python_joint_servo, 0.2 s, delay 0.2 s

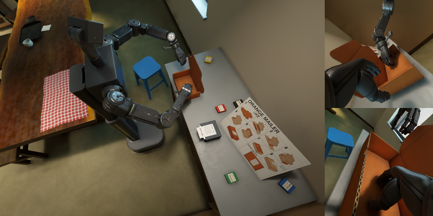R joints 46 26 -69 77 65 -45 -21, 527 -30 15, 0 1 -100, 46 89 1, 47, tips 12 8 104, 17 68 105, 3 69 105, -11 71 102, -23 73 92. L joints 68 50 -87 80 131 -45 -80, 549 174 135, 12 -24 -96, -15 95 -26, 50, tips 12 -8 105, 17 -71 105, 4 -71 105, -10 -71 102, -23 -73 91. Torso joints 830. Base. Camera 305 -661 1119, -1 45 -89, 95 -27 -14
right.servo_j([0.801, 0.445, -1.212, 1.347, 1.135, -0.778, -0.370])
right.gripper.move(0.047)
right.move_thumb(0.012, 0.008, 0.104)
right.move_index(0.017, 0.068, 0.105)
right.move_middle(0.003, 0.069, 0.105)
right.move_ring(-0.011, 0.071, 0.102)
right.move_little(-0.023, 0.073, 0.092)
left.servo_j([1.187, 0.881, -1.525, 1.397, 2.285, -0.789, -1.399])
left.gripper.move(0.050)
left.move_thumb(0.012, -0.008, 0.105)
left.move_index(0.017, -0.071, 0.105)
left.move_middle(0.004, -0.071, 0.105)
left.move_ring(-0.010, -0.071, 0.102)
left.move_little(-0.023, -0.073, 0.091)
torso.move(0.830)
base.move(0.000, 0.000, 0.000)

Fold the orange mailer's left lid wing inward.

right.servo_j([0.794, 0.435, -1.218, 1.320, 1.139, -0.770, -0.387])
right.gripper.move(0.048)
right.move_thumb(0.013, 0.009, 0.104)
right.move_index(0.017, 0.070, 0.106)
right.move_middle(0.003, 0.070, 0.105)
right.move_little(-0.023, 0.072, 0.092)
left.servo_j([1.005, 0.925, -1.321, 1.319, 2.534, -0.736, -1.546])
left.move_index(0.017, -0.070, 0.105)
left.move_little(-0.023, -0.072, 0.091)
